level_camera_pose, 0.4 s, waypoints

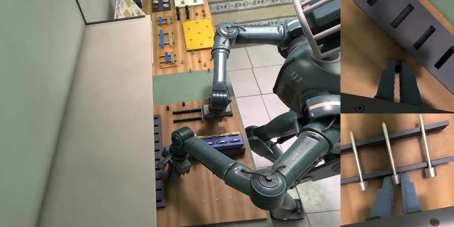R 89 931 726, -2 94 34, 100 0 7, 13. L -99 934 466, -28 94 -18, -55 0 83, 9. Base. Camera 969, -8 77 63, 99 11 0
R522733431498594534600500507013 L475733366472594482445500583009 B500500500

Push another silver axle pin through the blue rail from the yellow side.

R522727431504594534599500489000 L477729367474595483444499583008
